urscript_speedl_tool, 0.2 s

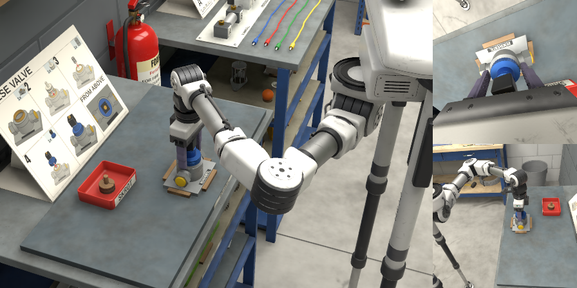R -66 1026 1251, 0 100 0, -44 0 -90, 66. Base. Camera 1997, 0 62 78, 100 0 0

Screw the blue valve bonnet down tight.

speedl(in_tool([0.000, 0.000, 0.000, 0.00, 0.00, -0.58]), a=5)
rq_move(101)
set_base([0.000, 0.000, 0.00])
